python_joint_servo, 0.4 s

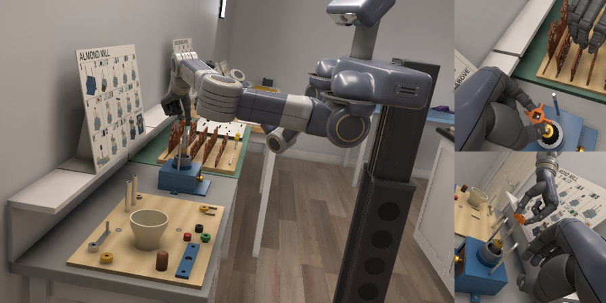R joints 58 48 -28 84 98 -102 -58, 471 -283 216, 22 48 -85, 31 79 53, 20, tips 15 30 124, 21 64 125, 4 64 125, -12 65 122, -28 67 109. L joints 10 96 -85 69 103 -59 18, 522 -116 226, -28 -20 -94, -69 72 5, 8, tips 16 -29 125, 16 -60 126, 7 -44 67, -10 -42 60, -22 -40 54. Torso joints 589. Base. Camera 272 1210 549, 7 -95 -29, -99 -11 13
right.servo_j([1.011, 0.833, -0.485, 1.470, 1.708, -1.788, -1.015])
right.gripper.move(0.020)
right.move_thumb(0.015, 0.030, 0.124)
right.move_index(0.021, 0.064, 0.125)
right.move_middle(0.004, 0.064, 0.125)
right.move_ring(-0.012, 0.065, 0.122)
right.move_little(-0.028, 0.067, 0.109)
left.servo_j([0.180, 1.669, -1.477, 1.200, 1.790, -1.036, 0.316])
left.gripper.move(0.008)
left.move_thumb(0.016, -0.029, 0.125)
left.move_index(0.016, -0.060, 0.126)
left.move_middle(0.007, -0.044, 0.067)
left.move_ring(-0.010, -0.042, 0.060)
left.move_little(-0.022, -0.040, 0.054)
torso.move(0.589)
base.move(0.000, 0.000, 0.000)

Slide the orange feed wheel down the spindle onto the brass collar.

right.servo_j([1.011, 0.832, -0.486, 1.471, 1.708, -1.787, -1.014])
right.move_thumb(0.015, 0.029, 0.124)
right.move_middle(0.004, 0.065, 0.125)
left.servo_j([0.093, 1.655, -1.497, 1.063, 1.820, -1.138, 0.282])
left.gripper.move(0.000)
left.move_thumb(0.017, -0.035, 0.124)
left.move_index(0.017, -0.053, 0.124)
left.move_middle(0.006, -0.044, 0.067)
left.move_ring(-0.011, -0.042, 0.059)
left.move_little(-0.021, -0.040, 0.055)
